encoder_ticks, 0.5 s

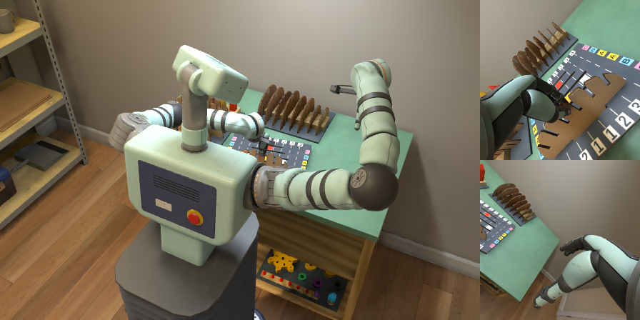R joints 61 141 -23 122 151 -79 46, 336 -354 473, 0 0 -100, 100 0 0, 81, tips 13 -10 103, 18 89 104, 3 90 105. L joints 70 26 -66 105 73 -118 129, 471 -8 104, -7 -2 -100, -99 -9 7, 0, tips 14 -35 104, 18 -48 105, 2 -47 105. Torso joints 228. Base. Camera -682 -499 1190, 66 34 -67, 45 -89 0
2741,3647,1791,3437,3763,1154,2575,81,13,-10,103,18,89,104,3,90,105,2840,2346,1296,3241,2884,701,3515,0,14,-35,104,18,-48,105,2,-47,105,228,0,0,2048

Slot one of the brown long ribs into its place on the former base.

2738,3646,1792,3435,3761,1154,2574,81,13,-10,103,18,89,104,3,90,105,2836,2307,1218,3290,2797,591,3641,0,15,-52,96,17,-38,101,3,-40,102,228,0,0,2048
